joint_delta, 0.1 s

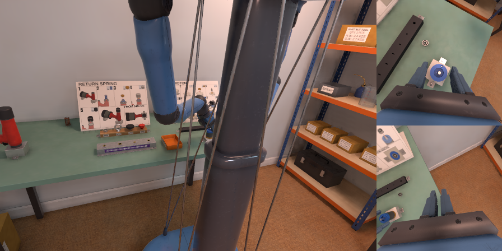R joints 49 -4 118 16 -89 149, 395 -485 201, 48 -13 -87, -26 -97 0, 13. L joints -46 10 79 14 -59 152, 410 -197 79, 19 -51 -84, -94 -35 0, 56. Torso joints 779. Base. Camera -538 319 603, 84 -33 -43, -33 -94 8

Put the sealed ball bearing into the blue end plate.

R480488499498514501529 L509493540498468505500 B500500500
